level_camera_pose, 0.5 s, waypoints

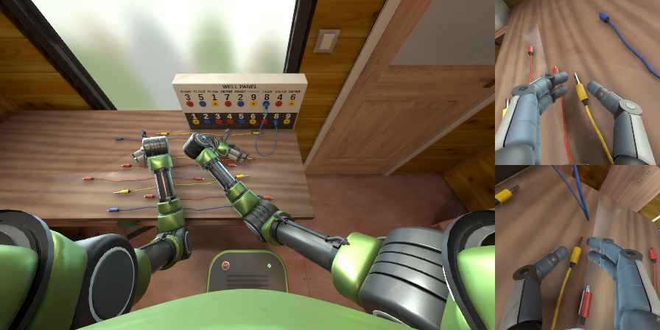R -17 602 459, 83 55 8, 33 -38 -87, 28, tips 0 -23 145, 12 22 147, -12 22 146. L -484 602 456, -83 54 8, 33 38 86, 28, tips 0 23 146, 12 -22 147, -12 -22 146. Base. Head 0 56. Camera 638, 0 83 55, 100 0 0
R496650365583555508533462413028t500500500i500500500m500500500 L379650364417554508533538586028t500500500i500500500m500500500 B500500500 E500500

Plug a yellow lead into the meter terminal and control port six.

R496651365583555508533462413028i500501500 L379651364417555508533538586028
